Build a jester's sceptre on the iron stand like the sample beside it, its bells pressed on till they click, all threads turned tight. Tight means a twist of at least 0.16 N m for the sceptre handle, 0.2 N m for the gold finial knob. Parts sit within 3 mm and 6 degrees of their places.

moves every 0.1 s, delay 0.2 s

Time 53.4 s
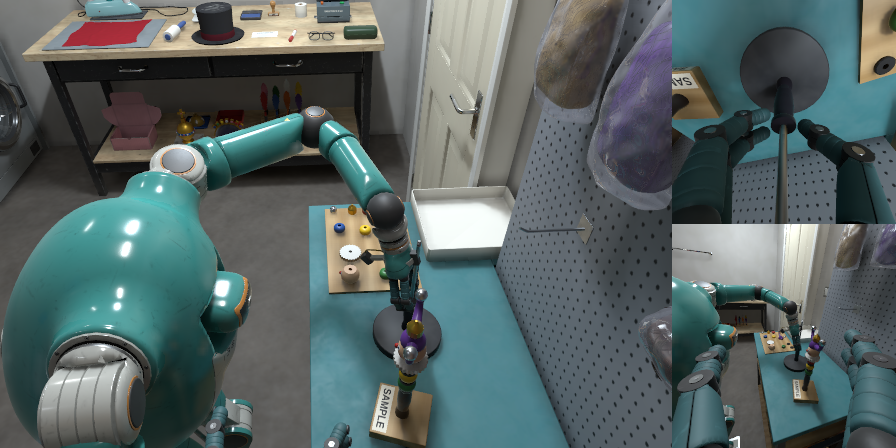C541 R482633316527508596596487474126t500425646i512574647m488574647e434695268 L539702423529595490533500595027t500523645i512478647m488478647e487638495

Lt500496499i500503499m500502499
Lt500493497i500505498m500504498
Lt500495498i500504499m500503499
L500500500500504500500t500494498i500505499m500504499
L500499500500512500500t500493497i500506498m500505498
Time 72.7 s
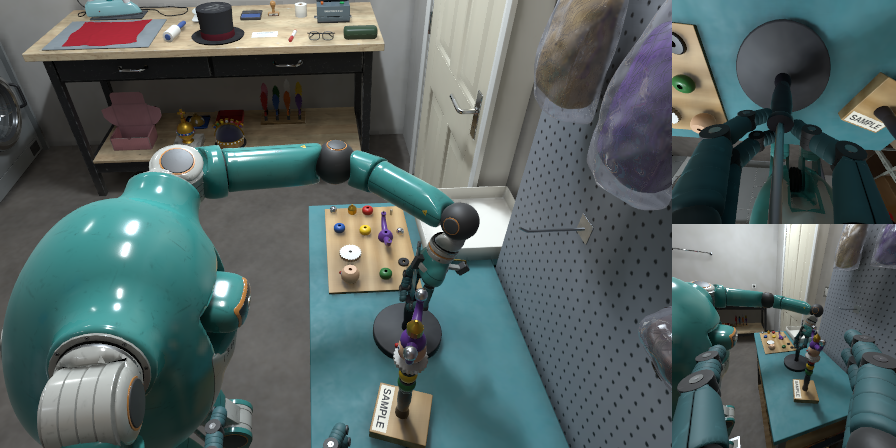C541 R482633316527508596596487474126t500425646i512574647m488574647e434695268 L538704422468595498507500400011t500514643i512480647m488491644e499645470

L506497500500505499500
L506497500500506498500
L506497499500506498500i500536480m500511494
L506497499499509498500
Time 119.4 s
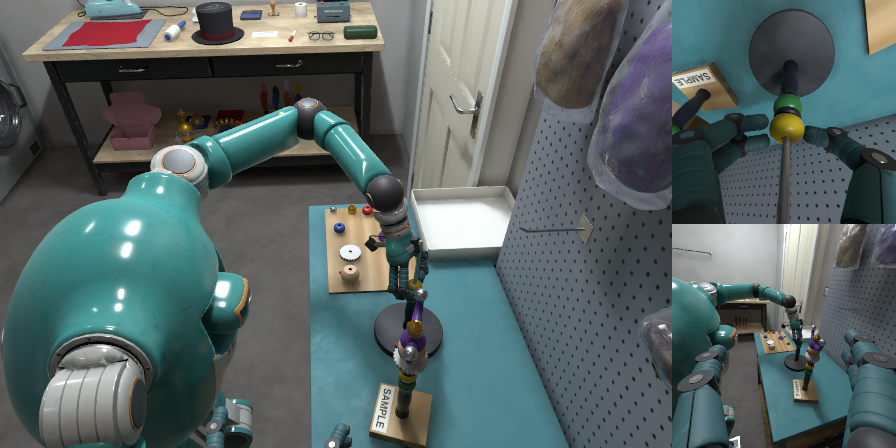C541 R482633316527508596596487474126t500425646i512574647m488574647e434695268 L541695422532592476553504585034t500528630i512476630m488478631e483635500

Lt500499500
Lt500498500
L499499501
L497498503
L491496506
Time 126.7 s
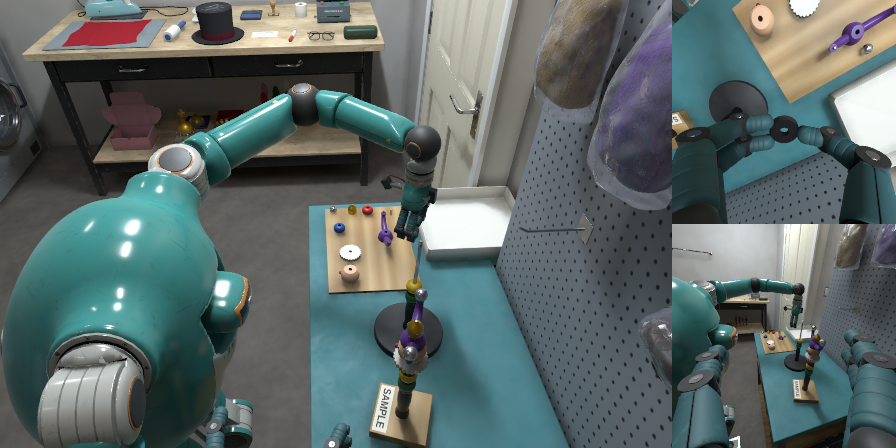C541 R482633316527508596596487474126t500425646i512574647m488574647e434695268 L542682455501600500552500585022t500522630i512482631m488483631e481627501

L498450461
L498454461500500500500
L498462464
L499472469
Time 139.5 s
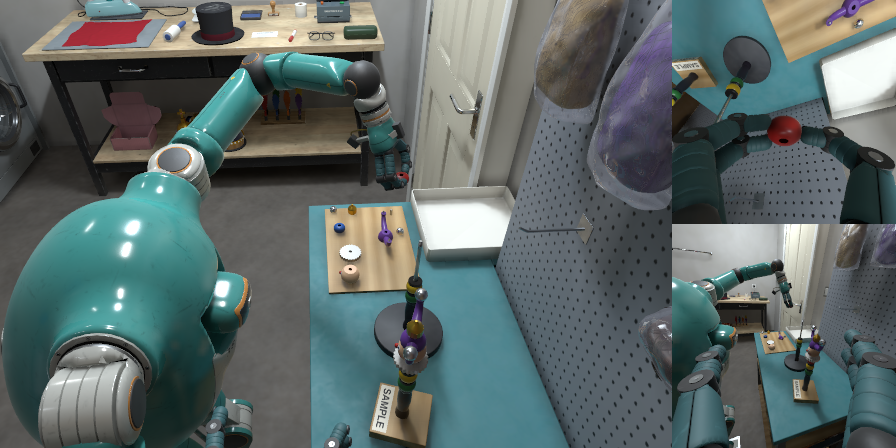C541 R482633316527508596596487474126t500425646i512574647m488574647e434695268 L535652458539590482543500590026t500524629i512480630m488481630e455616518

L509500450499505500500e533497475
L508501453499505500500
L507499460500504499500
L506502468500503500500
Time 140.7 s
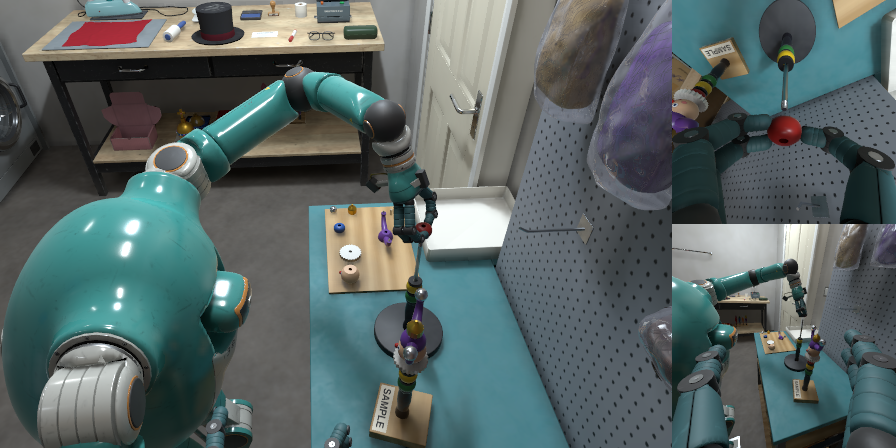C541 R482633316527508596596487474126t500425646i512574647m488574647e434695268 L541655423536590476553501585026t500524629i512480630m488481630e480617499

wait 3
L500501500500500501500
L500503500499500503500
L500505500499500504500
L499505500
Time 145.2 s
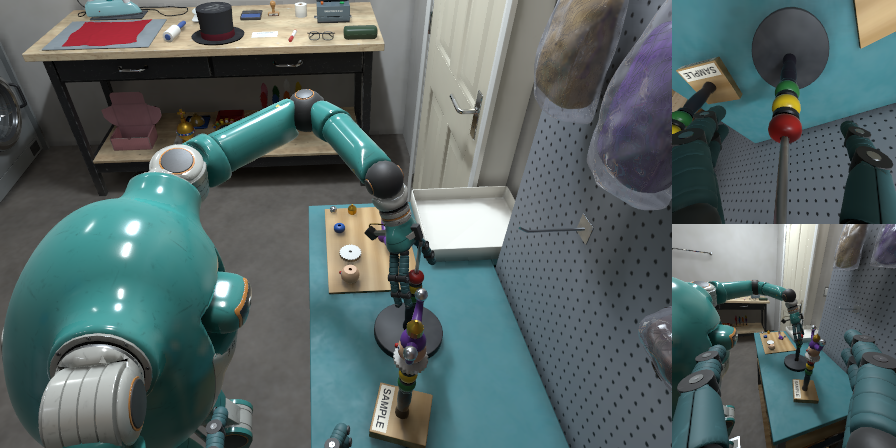C541 R482633316527508596596487474126t500425646i512574647m488574647e434695268 L540687423533591475553504585122t500571646i512432647m488432647e482630501

L479492517501499501500t500493500i500511500m500511500
L479494523502499503500t500494500i500511500m500511500
L480497531503499505500t500495500i500511500m500511500
L481499541504499507500t500494500i500511500m500511500
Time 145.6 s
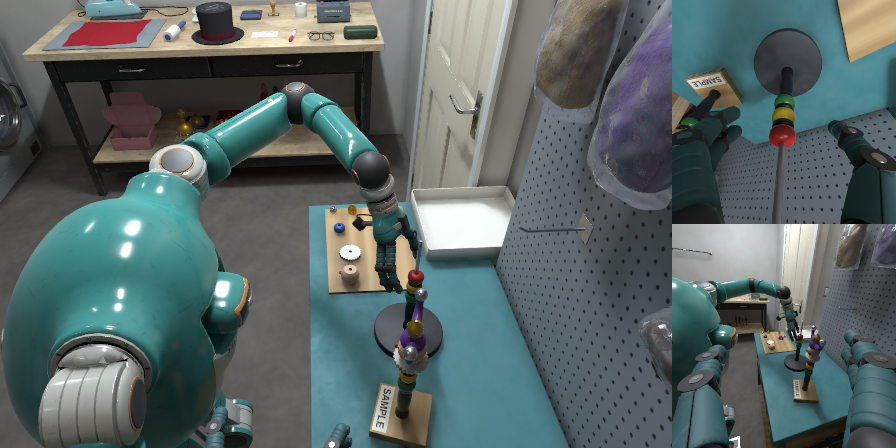C541 R482633316527508596596487474126t500425646i512574647m488574647e434695268 L533684428532592477553503585095t500558646i512446647m488446647e477628506

L480502549505498508500t500493500i500504500m500504500
L478506553506498509500t500492500i500504500m500504500e468491519
L477514556506498510500t500491500i500503500m500503500e467491517
L478522556506497510500t500502500i500502500m500502500e470498515
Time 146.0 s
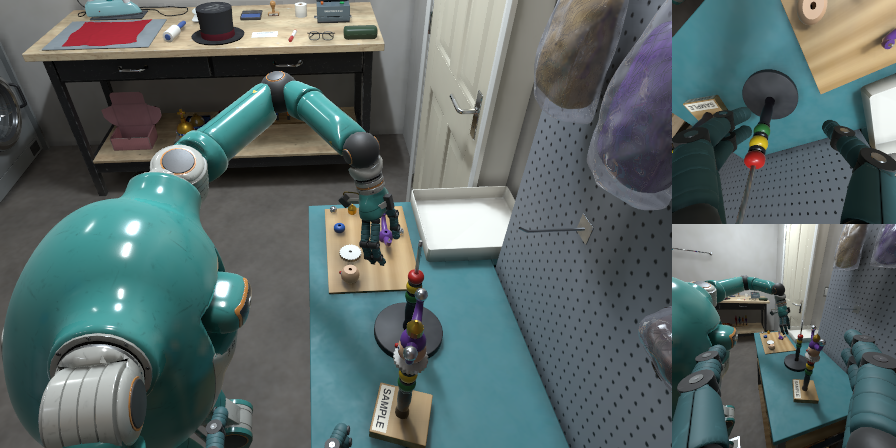C541 R482633316527508596596487474126t500425646i512574647m488574647e434695268 L524684447523596483550503586078t500551646i512456647m488456647e466625514

L478530555506497510500t500499500i500505500m500505500e473502513
L478538554506498509500t500498500i500501500m500502500
L482538548506498507500
L484541539505498507500t500496500
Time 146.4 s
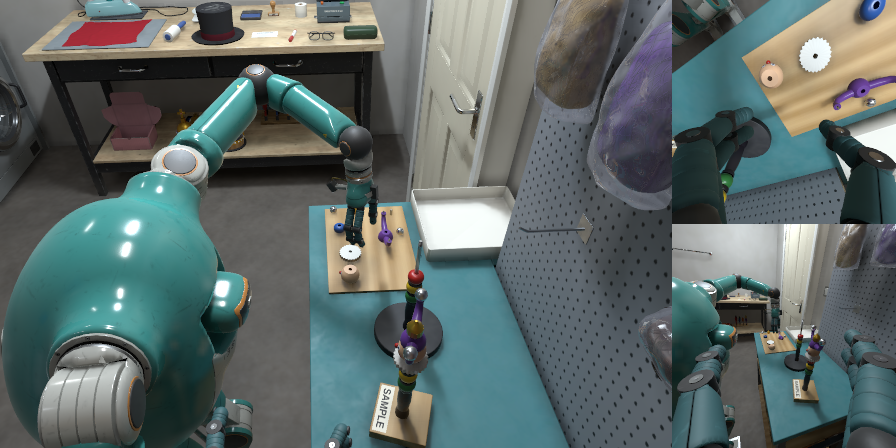C541 R482633316527508596596487474126t500425646i512574647m488574647e434695268 L514695472510599492547502588072t500548646i512459647m488459647e452624521

L490535526504499505500t500501500
L494527514t500498499i500503499m500502499
L497519506i500500499m500499500
L499510501i500502500m500502500
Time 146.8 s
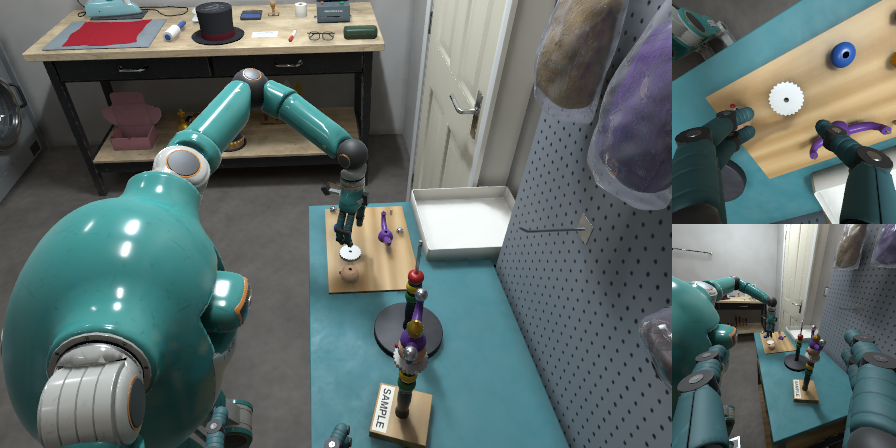C541 R482633316527508596596487474126t500425646i512574647m488574647e434695268 L509711487501600499545501589068t500545646i512459647m488460647e447627524

L501504500t500499500i500498500m500498500
Lm500499500
hold
L500500499
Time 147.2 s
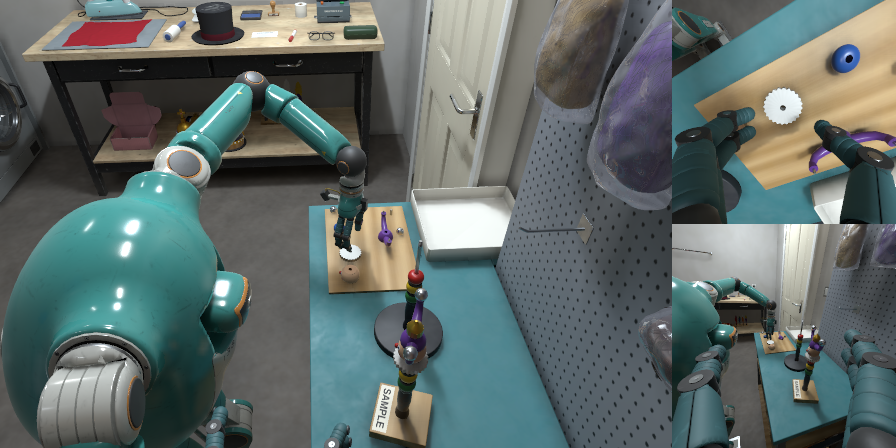C541 R482633316527508596596487474126t500425646i512574647m488574647e434695268 L508715488501600499545500589065t500543645i512460646m488460647e448629524

hold
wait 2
L500502500
L500506500
L499515500
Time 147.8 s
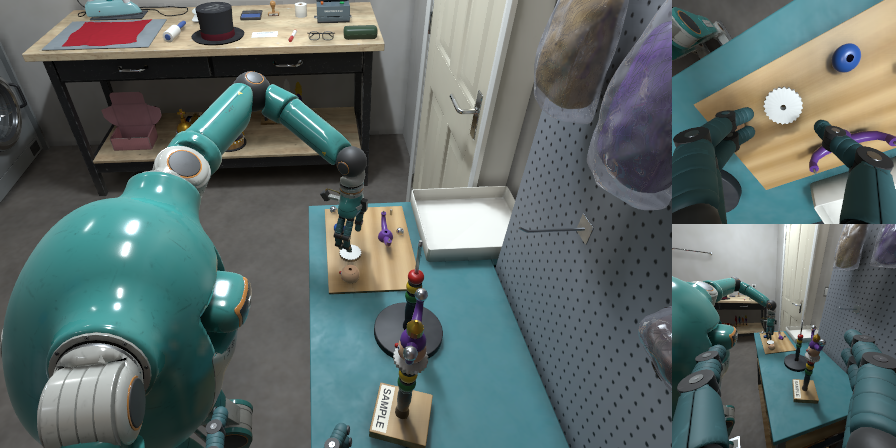C541 R482633316527508596596487474126t500425646i512574647m488574647e434695268 L508715488501600499545500589066t500543645i512459646m488459647e448629524

L499522499
L499525499
L500523500t500496500i500504500m500504500
L500517500t500488500i500511500m500511500
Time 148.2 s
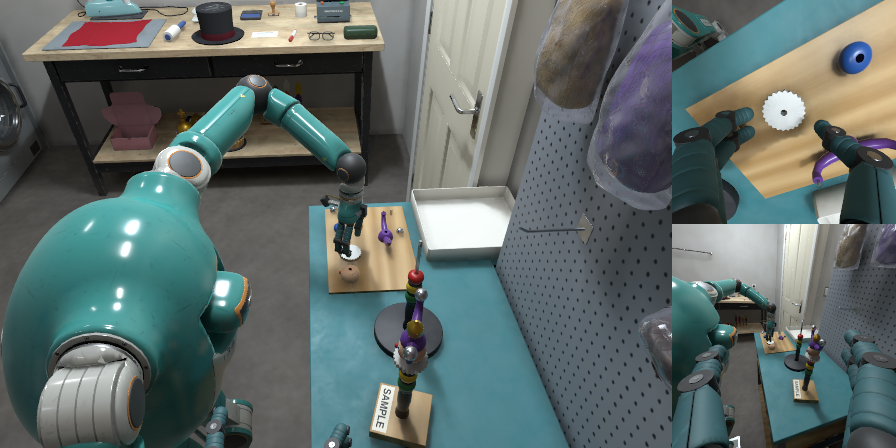C541 R482633316527508596596487474126t500425646i512574647m488574647e434695268 L508721487501600499545500589066t500543645i512459646m488459647e449632524

L500510500t500496500i500503500m500503500
L500505500t500498500i500502500m500502500
Lt500499500i500501500m500501500
Lt500494499i500504500m500504500
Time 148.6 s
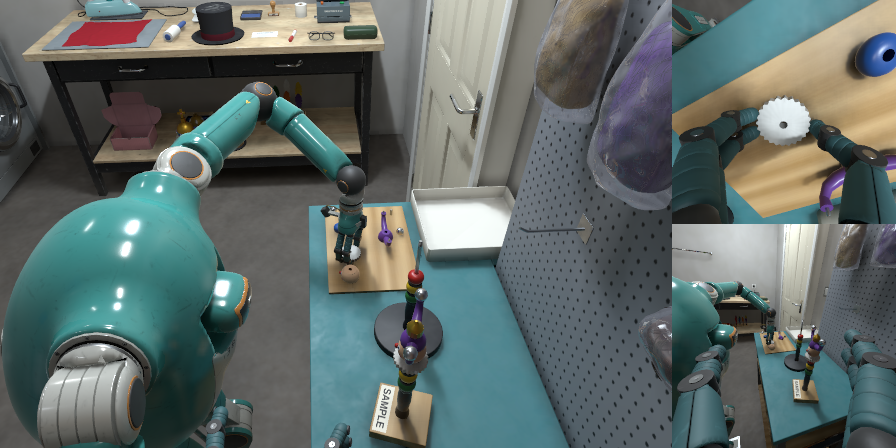C541 R482633316527508596596487474126t500425646i512574647m488574647e434695268 L508729487501600499545500589053t500536646i512465646m488466647e451636523

Lt500490498i500507499m500507499
Lt500488498i500508499m500509499
Lt500490498i500508499
L500501501i500509499m500509499
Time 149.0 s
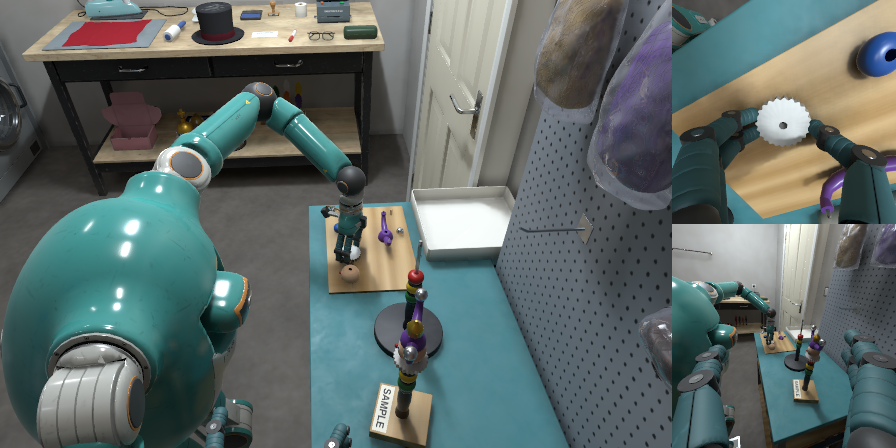C541 R482633316527508596596487474126t500425646i512574647m488574647e434695268 L508729487501600499545501589052t500535645i512465646m488466646e451636523

L500499501
L500495501e501494499
L501484500
L501472499
L502461494
L506453489
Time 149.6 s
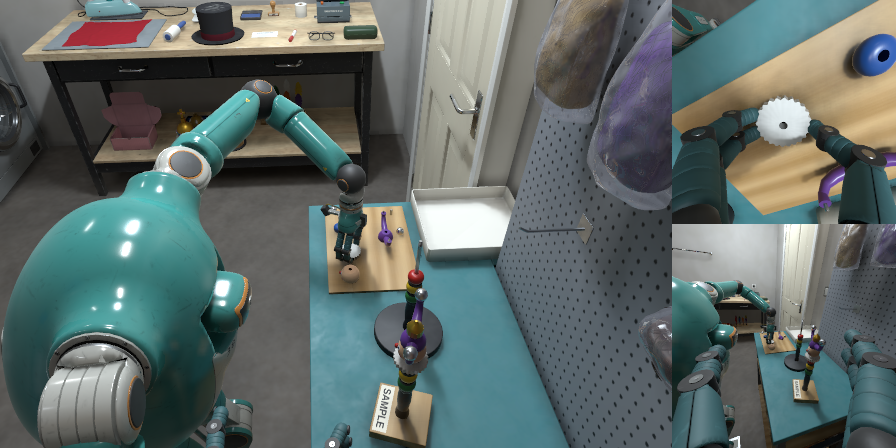C541 R482633316527508596596487474126t500425646i512574647m488574647e434695268 L508726487501600499545500589051t500534645i512466646m488467646e451633523

L511449479500501501500
L516448469
L521447460500502501500
L523447456500502500500e534488481
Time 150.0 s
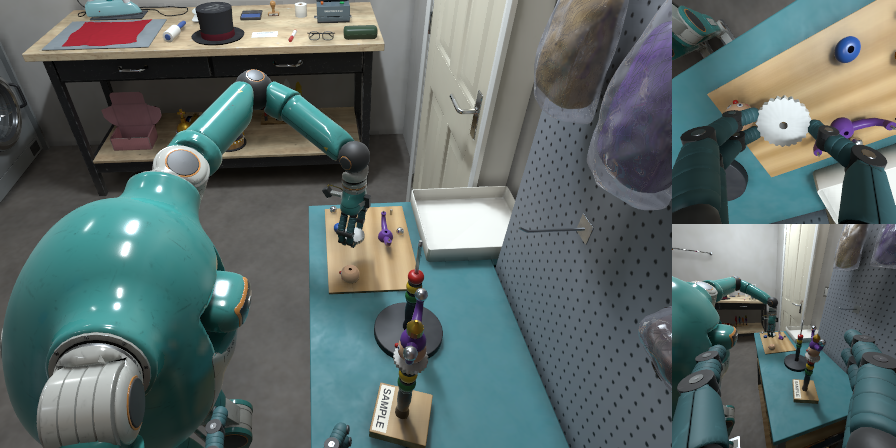C541 R482633316527508596596487474126t500425646i512574647m488574647e434695268 L511707482501600499545500589051t500534645i512466646m488467646e450627523

L524448454500502500500
L525447453500502500500
L524447453500502500500
L524448454500502500500
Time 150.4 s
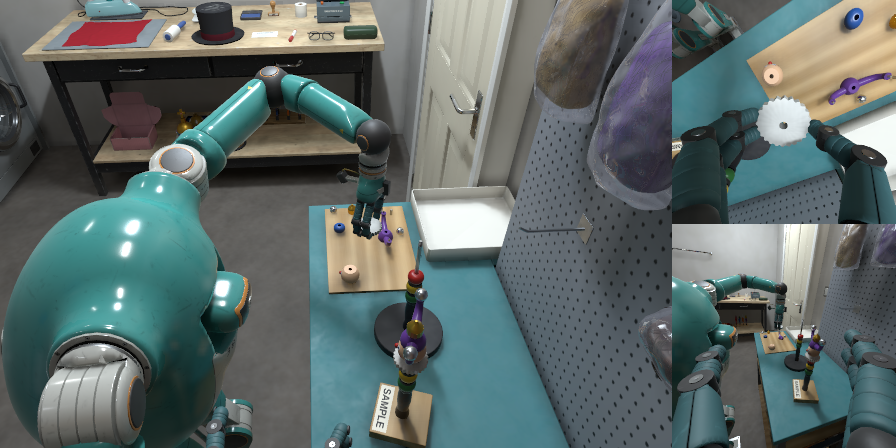C541 R482633316527508596596487474126t500425646i512574647m488574647e434695268 L520683464501600499548500588051t500534645i512466646m488467646e464622515

L524451454500502500500
L523457455500502500500
L522466458500502500500
L520477462500502500500
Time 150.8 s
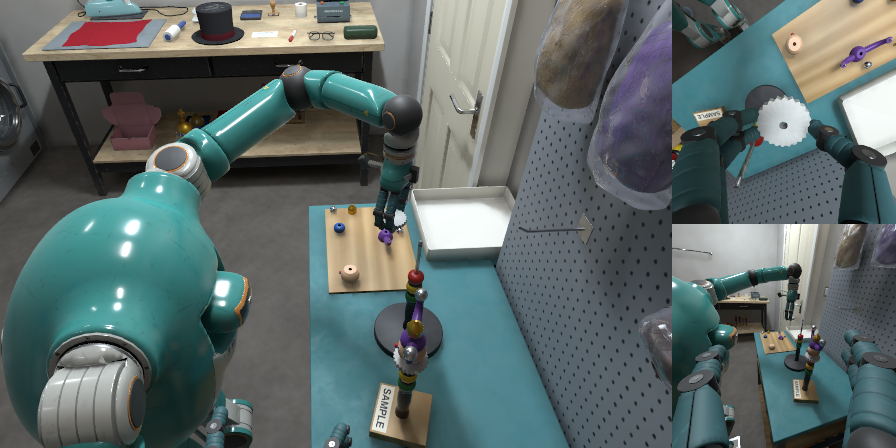C541 R482633316527508596596487474126t500425646i512574647m488574647e434695268 L530661443501600499550500586051t500534645i512466646m488467646e480616498

L516489470
L511498479500501499500
L506504489
L503508495
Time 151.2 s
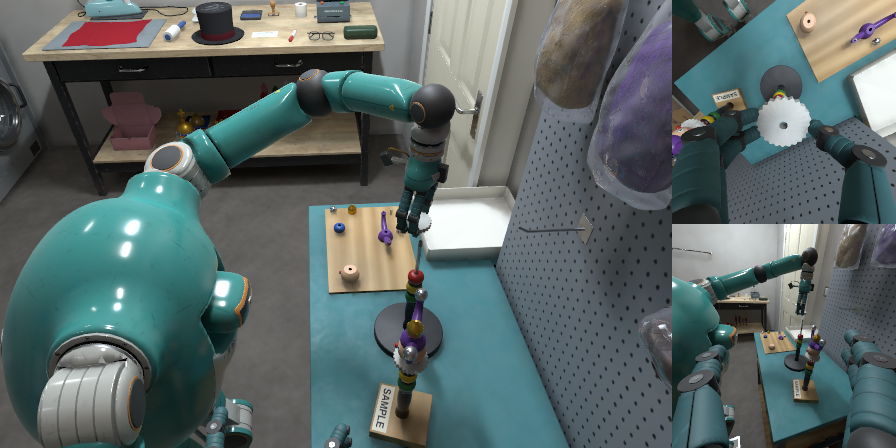C541 R482633316527508596596487474126t500425646i512574647m488574647e434695268 L538650427500600500553500585051t500534645i512466646m488467646e490611481

L501508499
L500506500
L500503500
hold
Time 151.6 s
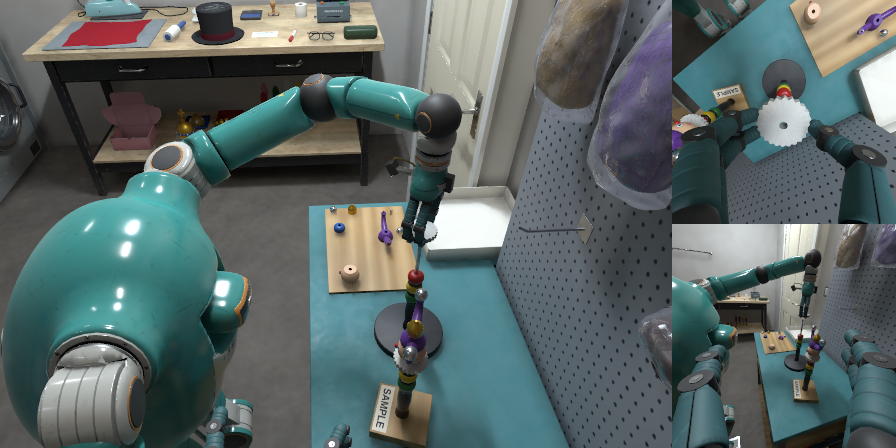C541 R482633316527508596596487474126t500425646i512574647m488574647e434695268 L540652423501600500553500585051t500534645i512466646m488467646e491612478

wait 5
L500501500
L501504500
L501505499
L500505499
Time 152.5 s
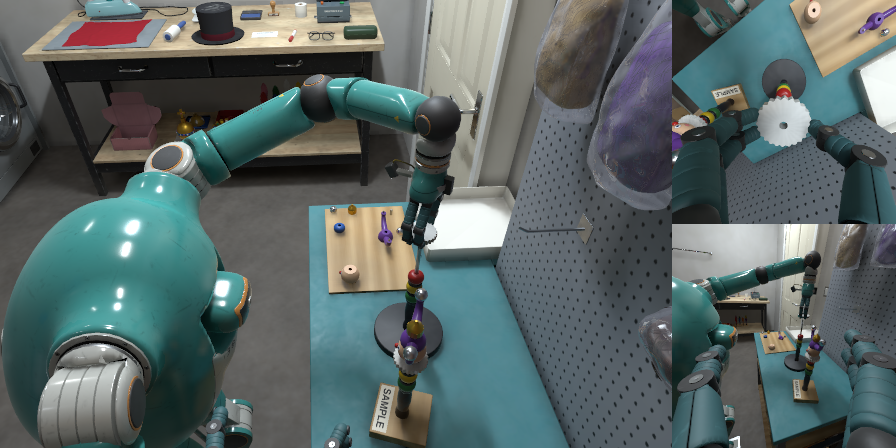C541 R482633316527508596596487474126t500425646i512574647m488574647e434695268 L540653423501600500553500585051t500534645i512466646m488467646e491612479

L500505499
L500506500
L500506500
L500505501
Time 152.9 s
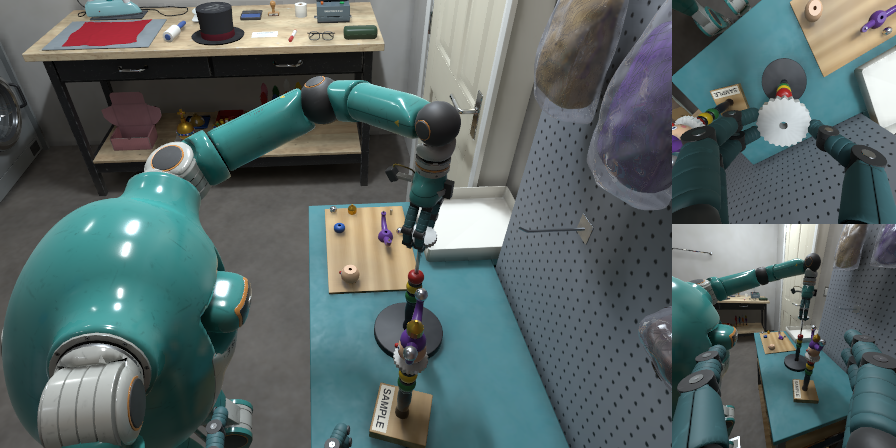C541 R482633316527508596596487474126t500425646i512574647m488574647e434695268 L540656423501600500553500585051t500534645i512466646m488467646e492614479

L500505500
L500505500
L500504500
L500502500
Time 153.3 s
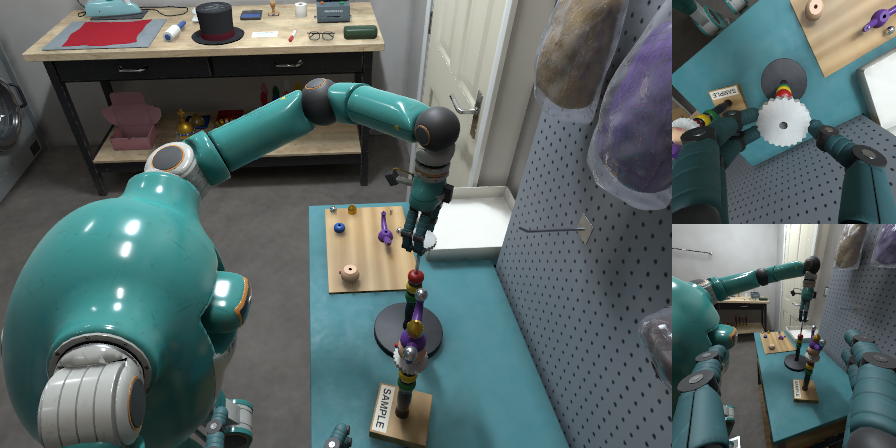C541 R482633316527508596596487474126t500425646i512574647m488574647e434695268 L540658423501600500553500585051t500534645i512466646m488467646e492615479

hold
hold
L500504500
L500510500e500501502
L500521500
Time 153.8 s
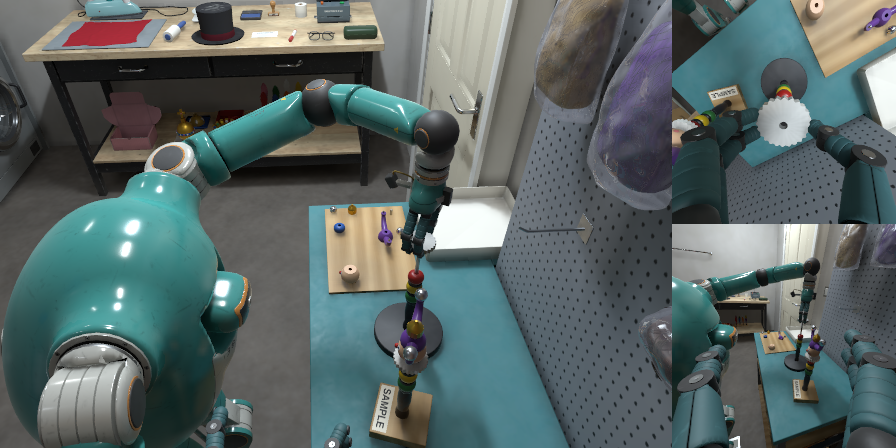C541 R482633316527508596596487474126t500425646i512574647m488574647e434695268 L540659423501600499553500585051t500534645i512466646m488467646e492615480

L500530499
L500533499
L500532499t500492499i500506499m500506499
L500523499t500497500i500502500m500502500
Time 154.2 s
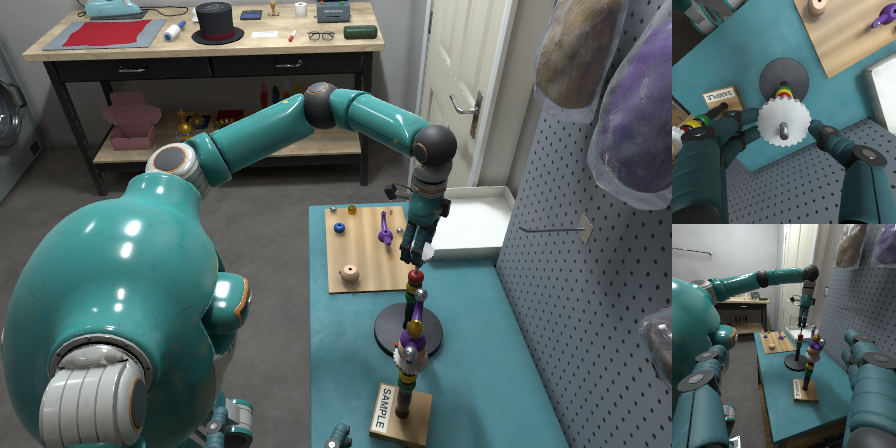C541 R482633316527508596596487474126t500425646i512574647m488574647e434695268 L540667423501600500553500585051t500535645i512466646m488467647e492618481

L500515499t500501500i500499500m500499500
L500508499t500502500i500497500m500497500
Lt500503500i500496500m500496500
Lt500503500i500495500m500495500
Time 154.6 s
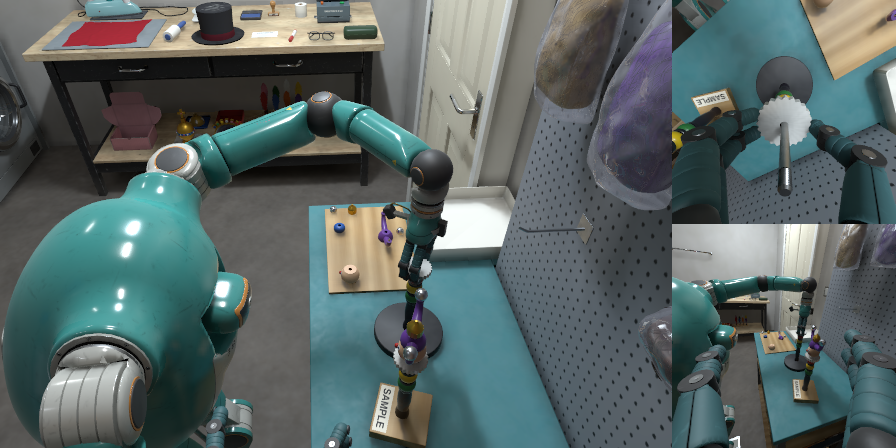C541 R482633316527508596596487474126t500425646i512574647m488574647e434695268 L540678423501600499553500585052t500536646i512466646m488467647e493623482

Lt500505500i500495500m500494500
Lm500495500
Lt500502500
L500500501
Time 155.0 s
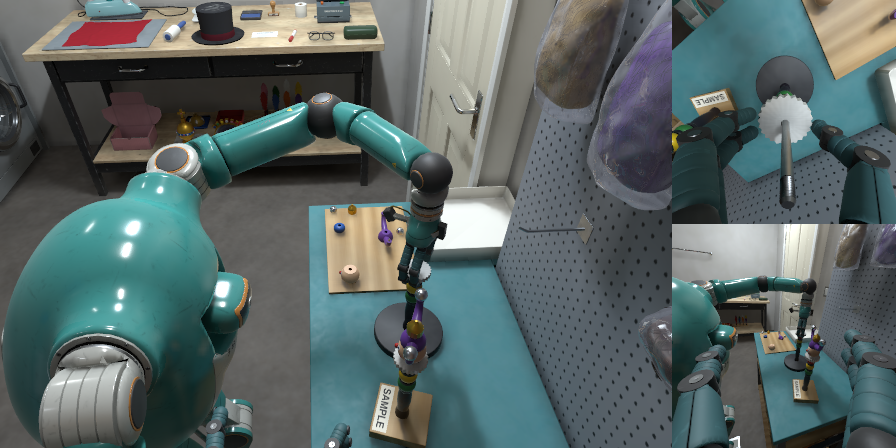C541 R482633316527508596596487474126t500425646i512574647m488574647e434695268 L540679423501600499553500585061t500540646i512461646m488462647e493624482

L498499502
L494497504
L486494508
L480492513
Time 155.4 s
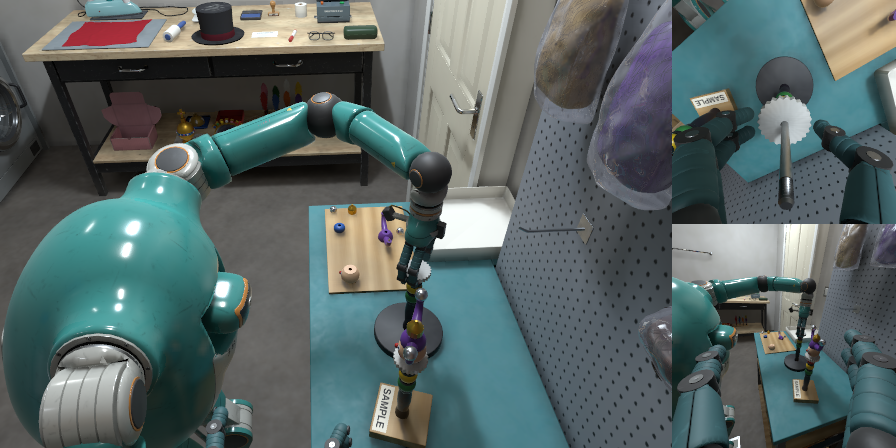C541 R482633316527508596596487474126t500425646i512574647m488574647e434695268 L540679423501600499553500585065t500542645i512459646m488459647e493624482

L477493519498500498500
L476496525496501495500t500497500i500503500m500503500
L473504534494502492500t500496500
L469512542493502489500t500497500
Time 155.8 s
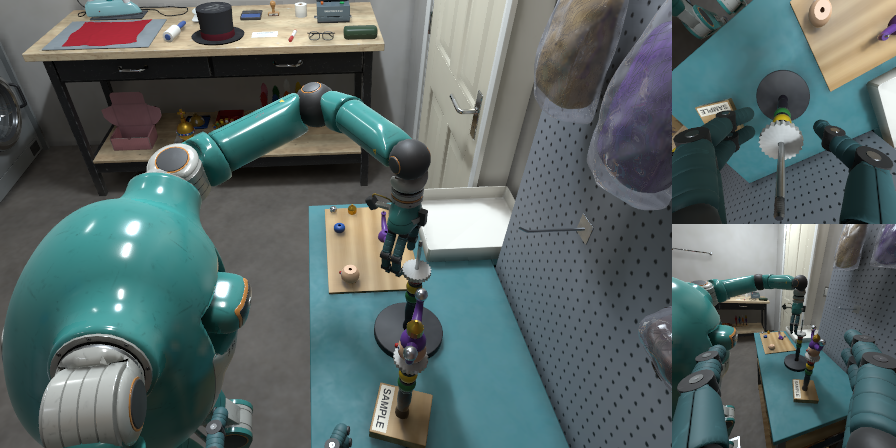C541 R482633316527508596596487474126t500425646i512574647m488574647e434695268 L531676430504600497553500585065t500542645i512459646m488459647e488622491

L466524549491502487500t500497500i500503500m500503500
L465534550491502486500t500499500i500501500m500501500
L467543545492502487500
L472547538493502489500t500501500
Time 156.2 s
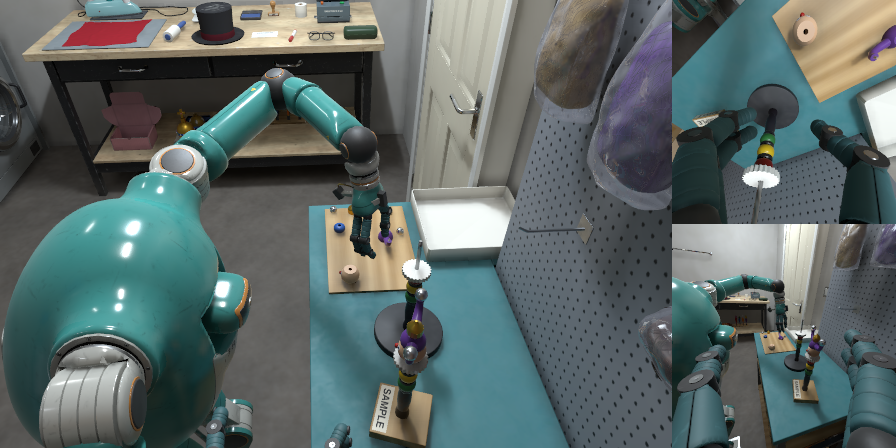C541 R482633316527508596596487474126t500425646i512574647m488574647e434695268 L518683449521597485556500583058t500538646i512463646m488463647e466623514

L480548528495501492500
L488544517496501495500
L494535508
L499525503
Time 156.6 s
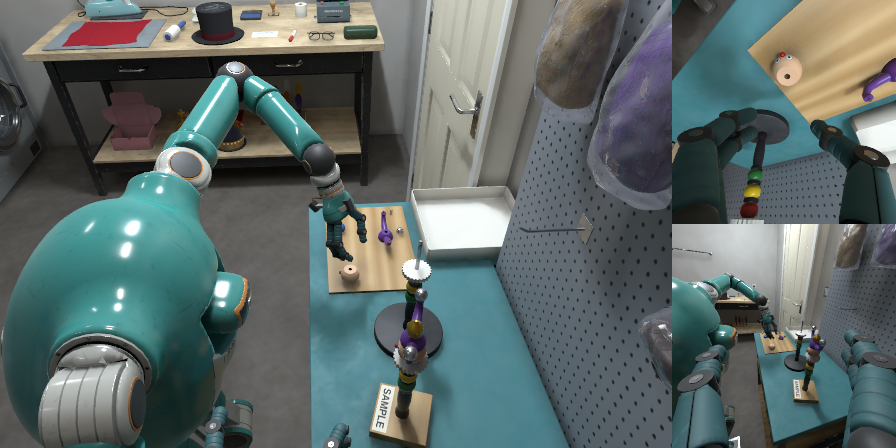C541 R482633316527508596596487474126t500425646i512574647m488574647e434695268 L508703463534591476558500582059t500538646i512463646m488463647e439624526

L500514500
L500506500e503500500
Le501498500
L501500500
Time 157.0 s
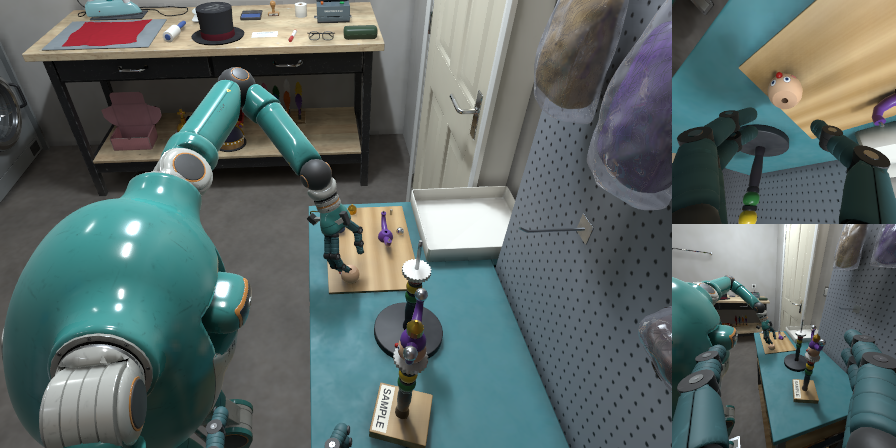C541 R482633316527508596596487474126t500425646i512574647m488574647e434695268 L507713464535590475558500581059t500539646i512463646m488463647e438628526

hold
hold
hold
L500502500
L499505501
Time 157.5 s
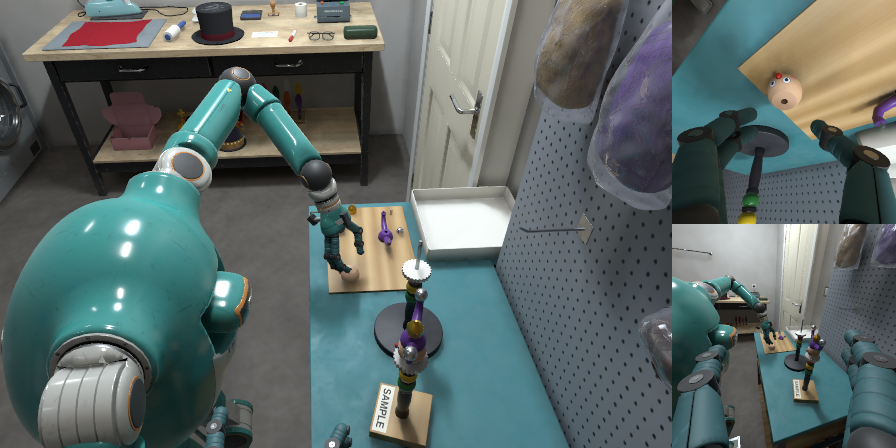C541 R482633316527508596596487474126t500425646i512574647m488574647e434695268 L507713464535590475558500581059t500539646i512463646m488463647e439627526

L498513501
L498520501
L499524501
L499524501t500496500i500504500m500504500
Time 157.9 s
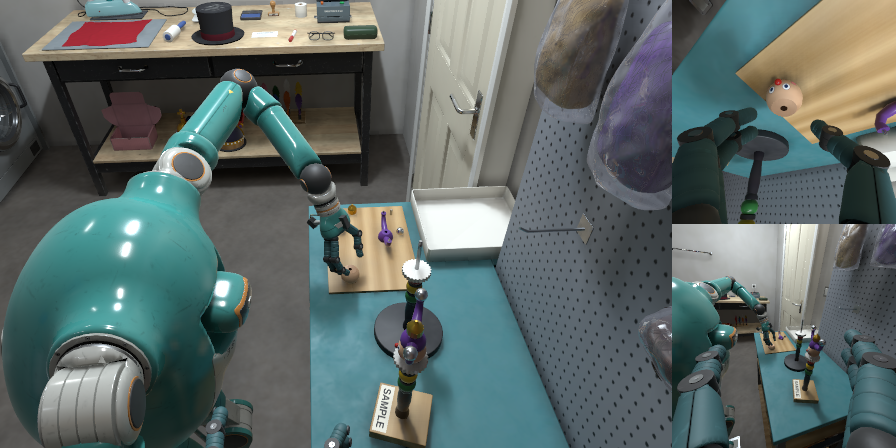C541 R482633316527508596596487474126t500425646i512574647m488574647e434695268 L507717465535590475558500581059t500539646i512463646m488463647e439629526

L499519500t500488500i500512500m500512500
L500512500t500488500
L500506500t500496500i500503500m500503500
Lt500495498i500503499m500503499
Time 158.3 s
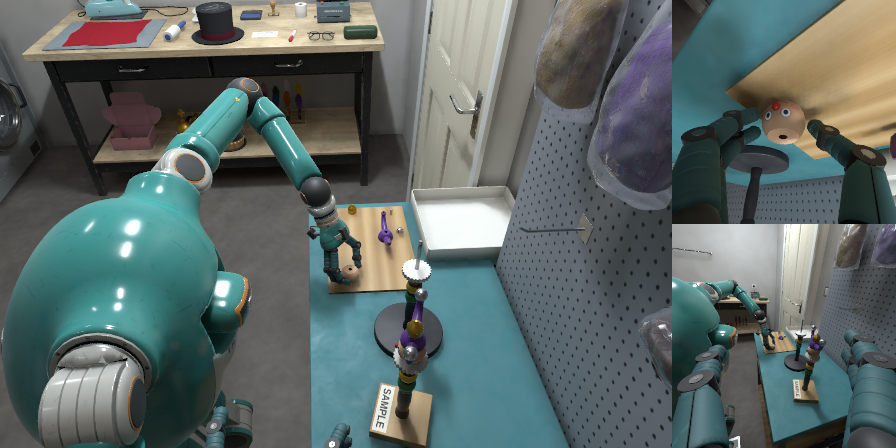C541 R482633316527508596596487474126t500425646i512574647m488574647e434695268 L507726465535590475558501581047t500532646i512469646m488469647e442634526

L500501500t500491497i500506498m500506498
hold
Lt500489497i500509498m500509498
Lt500490498
hold
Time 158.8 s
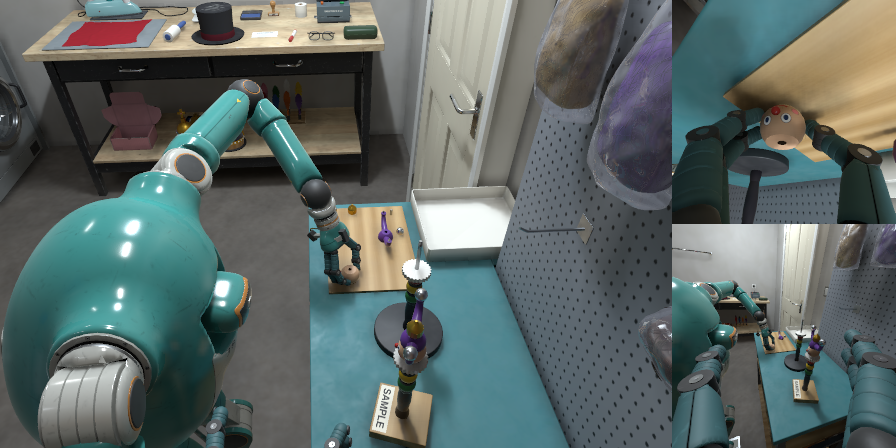C541 R482633316527508596596487474126t500425646i512574647m488574647e434695268 L507727465535590475558500581041t500529645i512471646m488471646e442635526

Li500508499
hold
L500498500
L500494500
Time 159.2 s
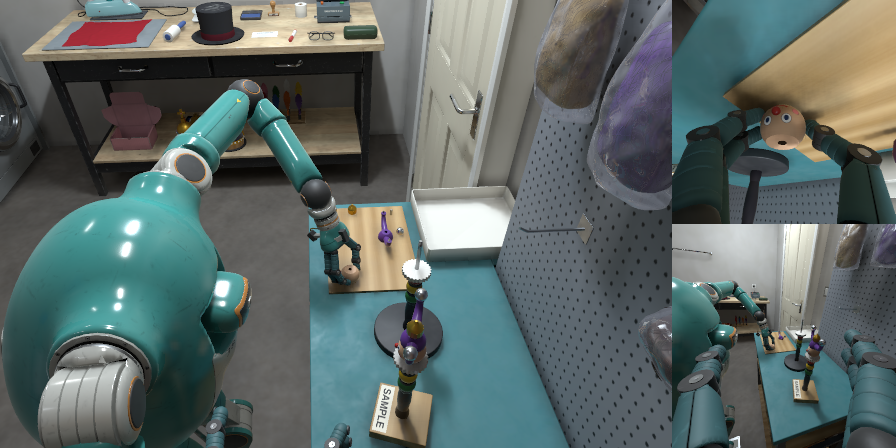C541 R482633316527508596596487474126t500425646i512574647m488574647e434695268 L507727465535590475558500581041t500529645i512471646m488471646e442635526

L500484500
L501473499
L503461497500499500500e493478499
L506453493500498500500
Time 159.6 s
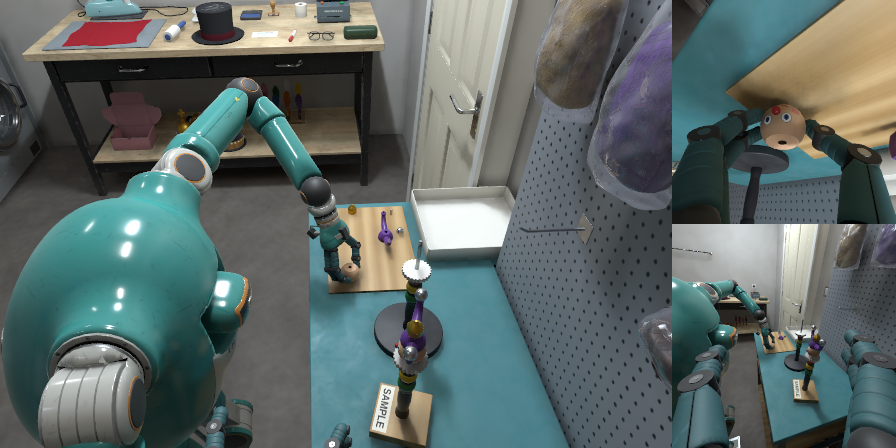C541 R482633316527508596596487474126t500425646i512574647m488574647e434695268 L507723465535590475558500581041t500529645i512471646m488471646e441633526

L511449486500496500500
L516448480500494500500
L520447474500493500500
L523447472500492500500
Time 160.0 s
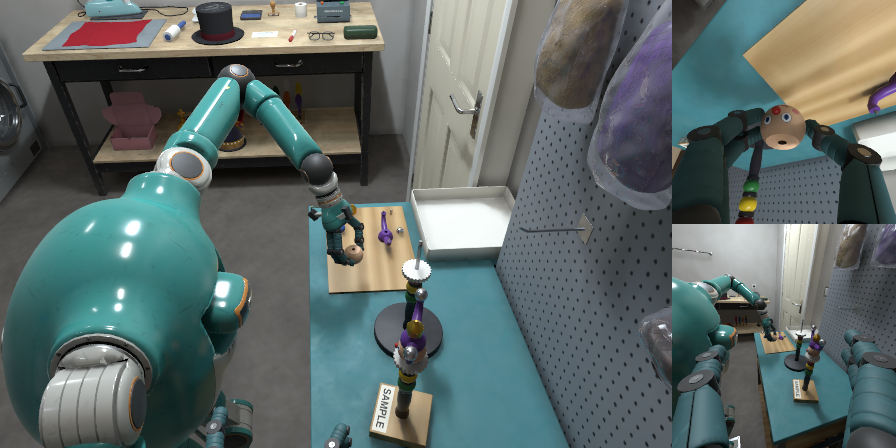C541 R482633316527508596596487474126t500425646i512574647m488574647e434695268 L509704462536590476555500583041t500529645i512471646m488471646e439625526

L524448470500492500500e536493486
L525447469499491500500e539488481
L525447470499491500500
L524448470500491500500
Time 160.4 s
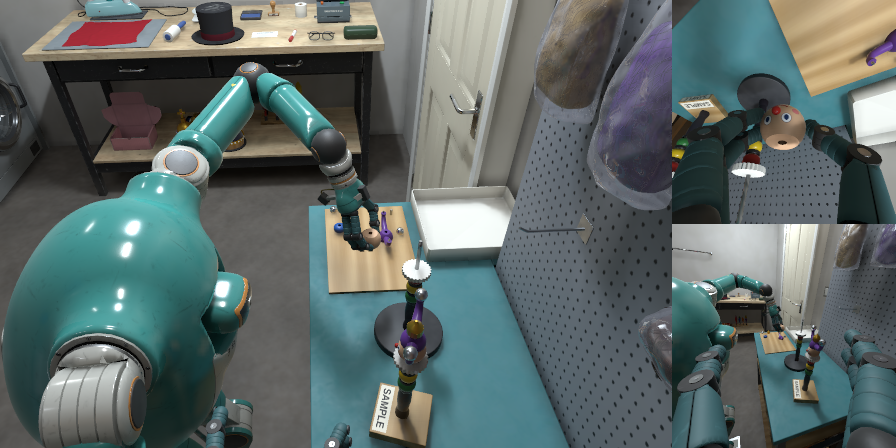C541 R482633316527508596596487474126t500425646i512574647m488574647e434695268 L519681450539590481545500589041t500529645i512471646m488471646e452622521

L524448471500492500500
L524452471500492500500
L522460472500492500500
L520471475500493500500
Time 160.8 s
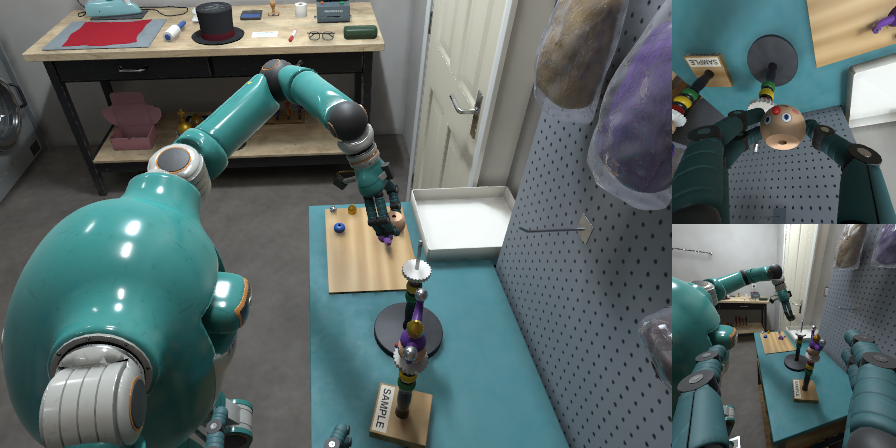C541 R482633316527508596596487474126t500425646i512574647m488574647e434695268 L529658437540590485533501594041t500529645i512472646m488471646e468616510

L516483481500494499500
L511493487500496499500e510492484
L507502493500498499500
L503507496
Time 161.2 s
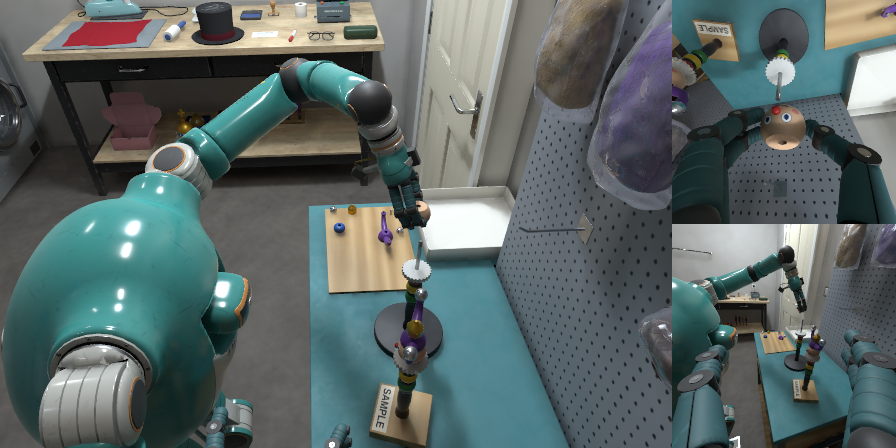C541 R482633316527508596596487474126t500425646i512574647m488574647e434695268 L537645426541590490523501597041t500529645i512472646m488471646e480611497

L501509499
L500506500
hold
L500501500
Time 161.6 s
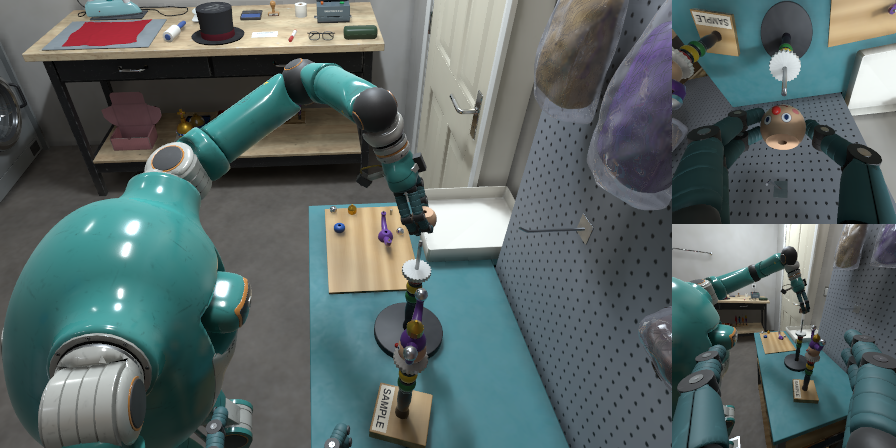C541 R482633316527508596596487474126t500425646i512574647m488574647e434695268 L539647424542590491521500598041t500529645i512472646m488471646e481610495

hold
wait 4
L500504500
L499508500
L499511500
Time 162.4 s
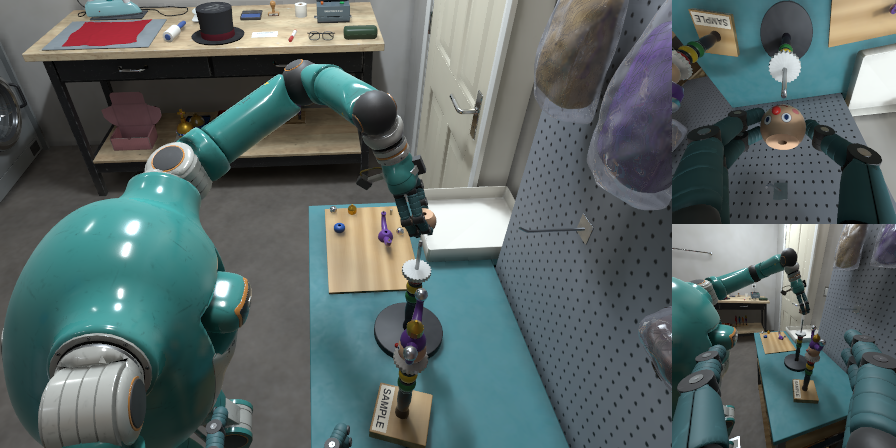C541 R482633316527508596596487474126t500425646i512574647m488574647e434695268 L539647424542590491521500598041t500529645i512472646m488471646e481611495

L499512500500499500500
L499510500
L500505500
hold
